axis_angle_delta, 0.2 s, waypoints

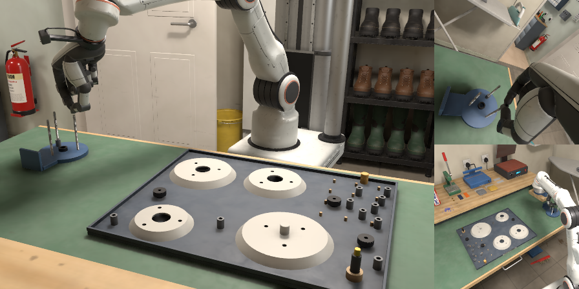R 611 -295 937, -2 -2 -100, -35 -94 2, 0, tips 24 50 154, 26 79 156, 9 63 91, -14 60 81, -31 59 74. Base. Camera 1359 528 1263, -81 -46 -36, -50 87 0

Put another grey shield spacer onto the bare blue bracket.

position: 0.0 0.0 -0.5; rotation: -0.35 0.93 0.06 0.4; thumb: 0.1 0.3 -0.1; index: 0.1 -0.3 -0.2; middle: 0.0 -0.1 0.1; ring: 0.0 0.0 0.0; little: 0.1 0.0 0.0
base: 0.0 0.0 0.0
